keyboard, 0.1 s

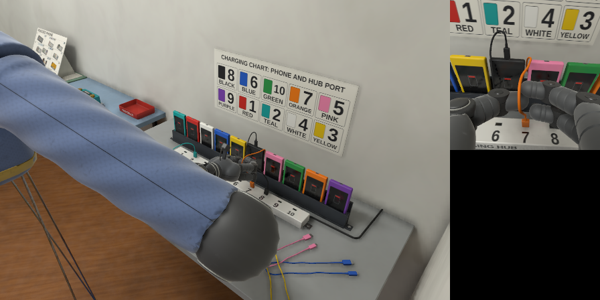R 82 658 935, 62 33 71, 76 0 -66, 0, tips 0 -7 158, 15 3 160, -15 17 158. Base. Camera 1661, 0 54 84, 100 -1 0

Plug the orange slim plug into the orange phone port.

> r13 s1
